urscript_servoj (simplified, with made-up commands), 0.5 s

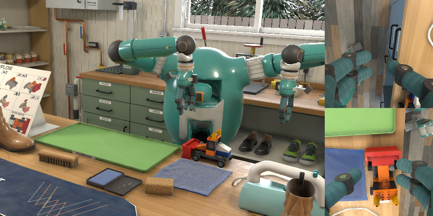R joints 106 45 -68 95 107 -97 -86, 432 -49 188, -4 3 -100, -94 34 5, 44, tips 0 -31 145, 12 30 146, -12 30 147. L joints 106 89 -83 113 -70 89 25, 401 313 172, 0 0 -100, 94 -35 0, 18, tips 0 18 146, 12 -18 147, -12 -16 147. Torso joints 478. Base. Camera 1728 71 541, -95 -15 -26, -17 99 4
right: servoj([1.8473, 0.7872, -1.1876, 1.6497, 1.8620, -1.6968, -1.5022])
right: rq_move(165)
right: set_thumb([0.000, -0.031, 0.145])
right: set_index([0.012, 0.030, 0.146])
right: set_middle([-0.012, 0.030, 0.147])
left: servoj([1.8525, 1.5571, -1.4540, 1.9707, -1.2298, 1.5592, 0.4420])
left: rq_move(218)
left: set_thumb([0.000, 0.018, 0.146])
left: set_index([0.012, -0.018, 0.147])
left: set_middle([-0.012, -0.016, 0.147])
set_torso([0.478])
set_base([0.000, 0.000, 0.0000])

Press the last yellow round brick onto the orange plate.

right: servoj([1.8326, 0.8354, -1.1786, 1.6830, 1.8685, -1.7072, -1.5176])
left: servoj([1.8540, 1.5571, -1.4535, 1.9711, -1.2300, 1.5608, 0.4431])
left: rq_move(217)
left: set_middle([-0.012, -0.017, 0.146])
